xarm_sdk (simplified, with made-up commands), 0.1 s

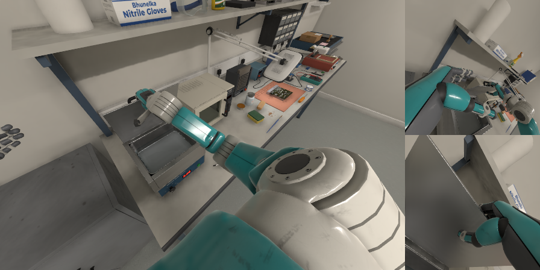R 477 -158 357, 59 0 -81, 81 0 59, 25, tips 10 14 82, 14 48 83, 3 50 83, -8 49 80, -18 50 72. L 397 96 456, -10 -99 3, -99 10 8, 63, tips 10 8 81, 14 -69 82, 3 -70 83, -8 -70 80, -19 -69 68. Camera 75 -53 632, 48 -44 -76, -68 -74 0
right.set_servo_cartesian([476.9, -157.7, 357.4, 144.0, 0.2, 90.0])
right.set_gripper_position(341)
right.move_thumb(9.8, 13.6, 82.1)
right.move_index(13.9, 48.1, 82.7)
right.move_middle(2.8, 49.8, 82.7)
right.move_ring(-8.1, 48.9, 80.4)
right.move_little(-18.5, 50.1, 72.2)
left.set_servo_cartesian([396.9, 96.2, 456.0, 68.8, -85.0, 15.5])
left.set_gripper_position(850)
left.move_thumb(9.9, 7.6, 81.3)
left.move_index(13.9, -69.4, 82.1)
left.move_middle(2.6, -69.7, 82.7)
left.move_ring(-8.3, -70.2, 80.2)
left.move_little(-18.6, -68.6, 67.6)

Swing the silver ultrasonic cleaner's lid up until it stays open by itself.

right.set_servo_cartesian([509.2, -157.0, 373.1, 144.2, 0.0, 90.0])
right.set_gripper_position(351)
right.move_thumb(9.9, 13.7, 82.2)
right.move_index(13.8, 48.7, 82.9)
right.move_middle(1.8, 50.7, 83.8)
right.move_ring(-8.1, 49.7, 80.5)
right.move_little(-18.4, 50.0, 72.2)
left.set_servo_cartesian([397.7, 96.4, 455.7, 68.9, -85.0, 15.4])
